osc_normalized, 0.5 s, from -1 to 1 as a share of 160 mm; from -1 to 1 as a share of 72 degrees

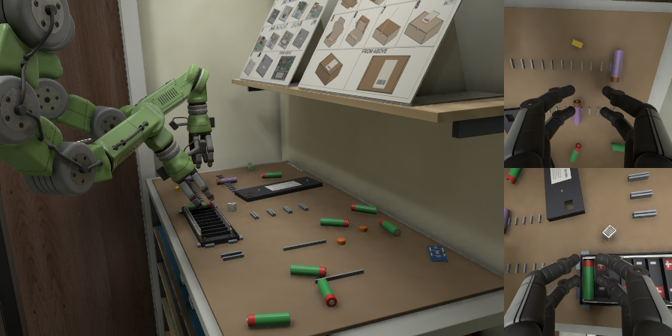R 409 105 906, 50 12 -86, 1 -99 -13, 22, tips 18 -19 146, 18 19 147, -18 19 147, -18 -20 146. L 464 344 945, 0 0 -100, 0 100 0, 40, tips 18 28 147, 18 -27 147, -18 -27 147, -18 28 147. Base. Camera 184 -1042 1279, 29 92 -25, 95 -32 -5

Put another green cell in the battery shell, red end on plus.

[0.015, -0.009, 0.052, 0.000, 0.000, 0.000, 0.51, 0.000, -0.038, 0.003, 0.000, 0.040, 0.002, 0.000, 0.037, 0.002, 0.000, -0.032, 0.000, 0.000, 0.000, 0.000, 0.000, 0.000, 0.000, 0.36, 0.000, 0.000, 0.000, 0.000, 0.000, 0.000, 0.000, 0.000, 0.000, 0.000, 0.000, 0.000, 0.000, 0.000, 0.000]
